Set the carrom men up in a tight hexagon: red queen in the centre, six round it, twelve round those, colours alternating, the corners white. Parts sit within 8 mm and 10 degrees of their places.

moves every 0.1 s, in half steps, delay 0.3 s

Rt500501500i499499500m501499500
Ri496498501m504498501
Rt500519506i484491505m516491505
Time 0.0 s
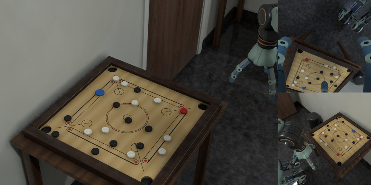C541 R605727527501600500441500419142t500418647i571541647m429541647e620641445

Rt500523507i484491505m516491505
Rt500523506i484491504m516491504
Rt500527502i484491502m516491502
Rt500530498i484491501m516491501
Rt500530496i484491500m516491500
Rt500529492i484491499m516491499
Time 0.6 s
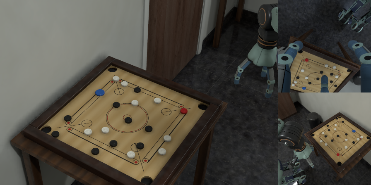C541 R605727527501600499441500419105t500442654i553531652m447531652e620641445

Rt500528489i484491498m516491498
Rt500526487i485491497m515491497
Rt500524484i486492496m514492496
Rt500522482i489494496m511494496
Rt500519482i493496497m507496497
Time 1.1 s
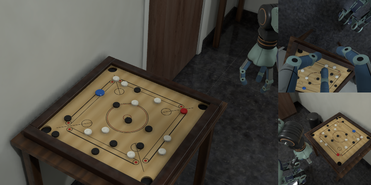C541 R605727527501600499441500419038t500489644i530517651m470517651e620641445

Rt500515484 B503498501
Rt500513481 B512494502
Rt500510485 B524489504
B536483506
Rt500503493 B545479507
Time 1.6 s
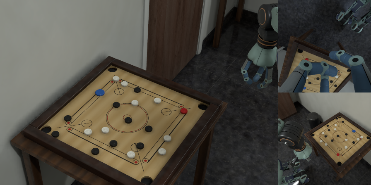C541 R605727528501600500441500419023t500520619i517510647m483510647e620641446

Rt500501495 B552476508
Rt500500496 B556474509
Rt500500497 B557473510
Rt500500499 B556474509
B551476508
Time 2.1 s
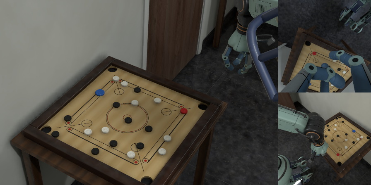C541 R590727549501600500443500418029t500528603i517510647m483510647e609641465

Rt500500501 B543479507
B534484506
B524489504
B513494502
hold
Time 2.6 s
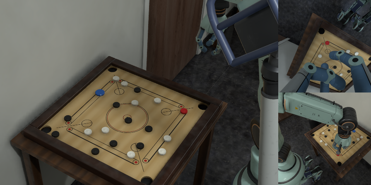C541 R571727575501600499446500416029t500528602i517510647m483510647e592641492

hold
hold
hold
hold
hold
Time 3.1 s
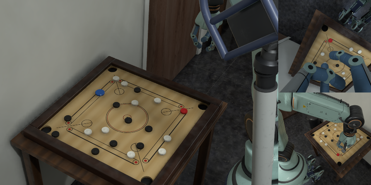C541 R568727579501600500447500415029t500528602i517510647m483510647e588641498

hold
hold
hold
R471502489500496500500
R441504478500492500500
R420512468500490500500
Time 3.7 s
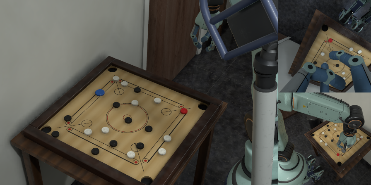C541 R568727579501600500447500415029t500528602i517510647m483510647e588641498

R411522464500490502500
R409536464500490502500
R412544467500490502500
R416554469500490502500
R422560470500490502500
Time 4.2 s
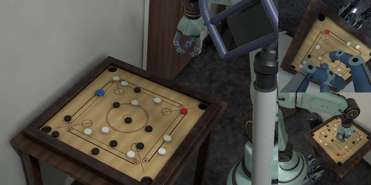C541 R549731572501600500453500412029t500528602i517510647m483510647e586641498

R428566471500490502500
R430570472500488502500
R433576474500488500500
R437580477500490500500
R441580478500490502500
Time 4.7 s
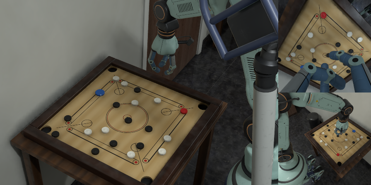C541 R528746564501600500462500407029t500528602i517510647m483510647e579644504

R443582478502490502500
R445586478502490502500
R449586479500490502500
R450588481500490502500
R454586482500490502500
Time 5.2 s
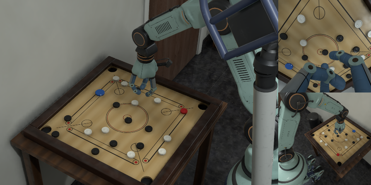C541 R511768558501600501472501404029t500528602i517510647m483510647e565653512

R462574485500490500500
R471556489502490500500
R485532493
R494510497500498502500
hold
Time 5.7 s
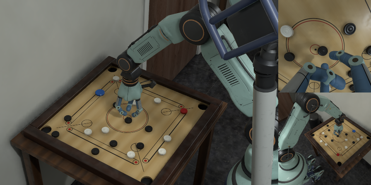C541 R499791554501600500481501402029t500528602i517510647m483510647e550666518

hold
R502514498
R502526498
R502528498
R502520500
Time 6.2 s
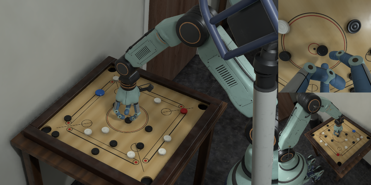C541 R497793553500600501483501401029t500528602i517510647m483510647e547668519

R502512502
R501506506500502500500
R499502516500506500500
R500500526500512500500
R496500536500520500500
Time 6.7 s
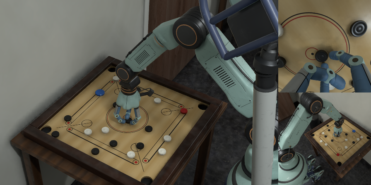C541 R498799553501600500483500401029t500528602i517510647m483510647e545671520

R493500539500524500500
R491500539500524500500
R494500535500522500500
R499500530500518500500
R503500521500512500500
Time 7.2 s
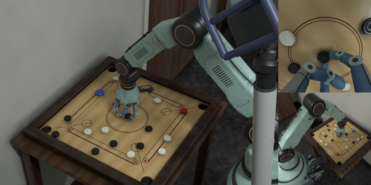C541 R497799561501600500467500405029t500528602i517510647m483510647e545674524

hold
R500500502
hold
hold
R500486498500504500500
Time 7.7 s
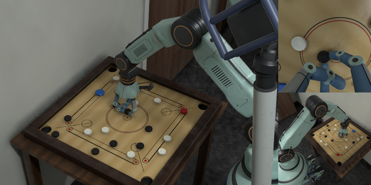C541 R497799567501600500457500410029t500528602i517510647m483510647e545676527

R503472496500510500500
R523468498500518500500
R549474500500524500500
R576484505500528500500
R594494508500530500500
R602498508498532500500
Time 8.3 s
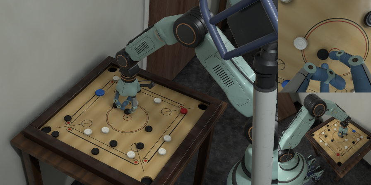C541 R499794567501600500450500413029t500528602i517510647m483510647e547673525

R603500506498530500500
R602500508500530498500
R602500508500530498500
R603500506500530498500
R599500505500530498500
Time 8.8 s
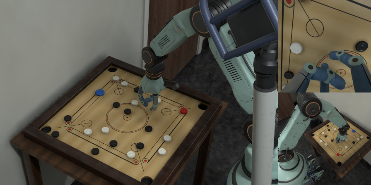C541 R523792568500600500428499431029t500528602i517510647m483510647e559663525

R584500504500528498500
R566500503500526498500
R534500502500518498500
hold
hold
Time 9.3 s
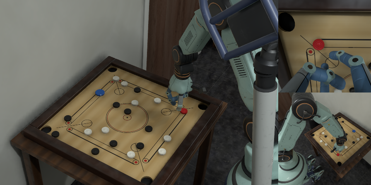C541 R550792569500600500411500454029t500528602i517510647m483510647e570657525

hold
R521506510
R537510519498498500500
R534516516
R519522509500500500500
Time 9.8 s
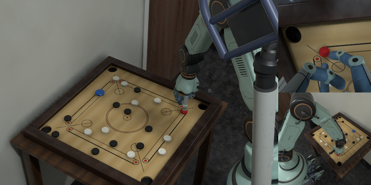C541 R554792569501600500408501461029t500528602i517510647m483510647e571656525

R508524503
R502522500
R498514500
R492506497
R481502491500506500500
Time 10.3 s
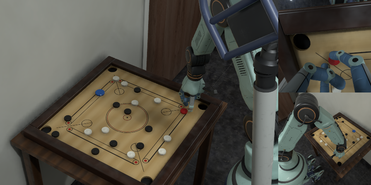C541 R561797572501600499408500460029t500528602i517510647m483510647e573659530

R468500484500512500500
R455500478500516500500
R444500472500522500500
R431500466500528502500
R419500464500532502500
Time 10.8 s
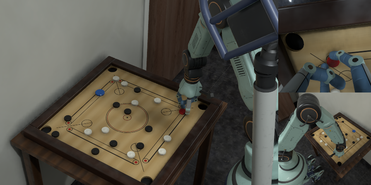C541 R557799570501600499407501464029t500528602i517510647m483510647e570660531

R411500464500536500500
R408500468500536500500
R404500471500536502500
R404500477500536502500
R411500485500534502500
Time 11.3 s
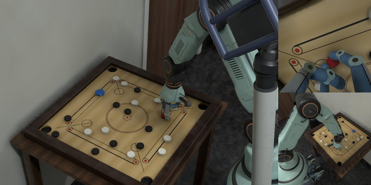C541 R537799562501600500400501490029t500528602i517510647m483510647e562661525

R416500492500532502500
R429500498500526502500
R443502502498522500500
R459500505498516500500
R473500505500510502500
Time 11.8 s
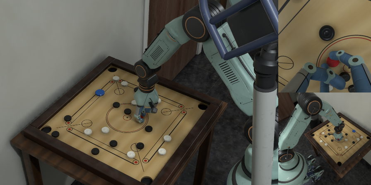C541 R513799557501600500403501523029t500528602i517510647m483510647e551667522

R487500504
hold
hold
R500500500
R500494500500502500500
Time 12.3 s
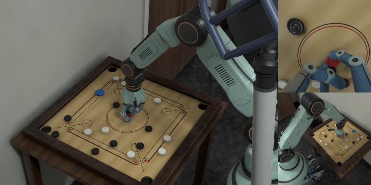C541 R502799558501600500406501535029t500528602i517510647m483510647e547671523

R502482500500506500500
R506472487500512500500
R510468463500522500500
R513474437500528500500
R517488414500530500500
R521498400500532500500
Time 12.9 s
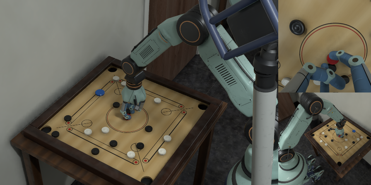C541 R503796557500600500408501540029t500528602i517510647m483510647e549668521

R522500396500532500500
R519500402498532500500
R516500420498532500500
R512500445498526500500
R504500474
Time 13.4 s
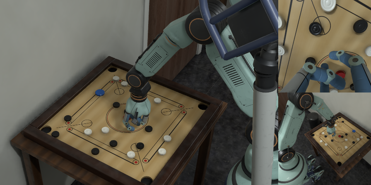C541 R508792534500600501423500564029t500528602i517510647m483510647e553659510

hold
hold
hold
R515504484500500498500
R528510468
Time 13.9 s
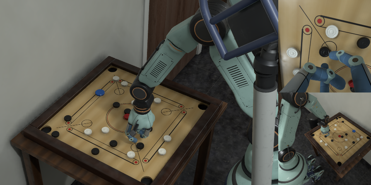C541 R510792521500600500435500576029t500528602i517510647m483510647e554657505

R523516472
R513520484
R505524495
R502522498
R500516502
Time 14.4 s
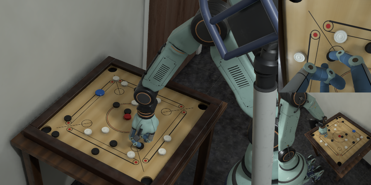C541 R514794517501600500435500576029t500528602i517510647m483510647e554656503

R495508505
R487502516500506500500
R479500527500512500500
R475500538500518500500
R475500550500524500500
